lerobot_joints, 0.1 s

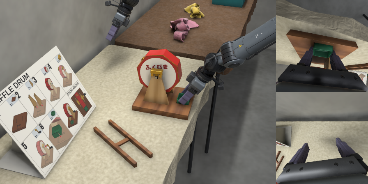R joints 0 67 -55 120 -1 -57 -58, 351 -328 164, 50 -13 -85, -65 -71 -28, 91. L joints 32 50 -100 97 -2 -22 48, 310 154 43, 31 -42 -85, 81 58 0, 55. Torso joints 604. Base. Camera 1163 949 814, -51 -67 -54, -79 61 0
{"right_j1.pos": 0.2, "right_j2.pos": 66.9, "right_j3.pos": -55.1, "right_j4.pos": 119.9, "right_j5.pos": -1.3, "right_j6.pos": -56.9, "right_j7.pos": -57.7, "right_grip.pos": 97, "left_j1.pos": 31.6, "left_j2.pos": 49.7, "left_j3.pos": -99.6, "left_j4.pos": 97.5, "left_j5.pos": -1.5, "left_j6.pos": -22.1, "left_j7.pos": 48.0, "left_grip.pos": 59, "t1.pos": 604.1, "forward.pos": 0.0, "left.pos": 0.0, "turn_left.pos": 0.0}

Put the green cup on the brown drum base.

{"right_j1.pos": 0.2, "right_j2.pos": 66.9, "right_j3.pos": -55.1, "right_j4.pos": 119.9, "right_j5.pos": -1.3, "right_j6.pos": -56.9, "right_j7.pos": -57.7, "right_grip.pos": 97, "left_j1.pos": 31.6, "left_j2.pos": 49.7, "left_j3.pos": -99.6, "left_j4.pos": 97.5, "left_j5.pos": -1.5, "left_j6.pos": -22.1, "left_j7.pos": 48.0, "left_grip.pos": 69, "t1.pos": 604.1, "forward.pos": 0.0, "left.pos": 0.0, "turn_left.pos": 0.0}
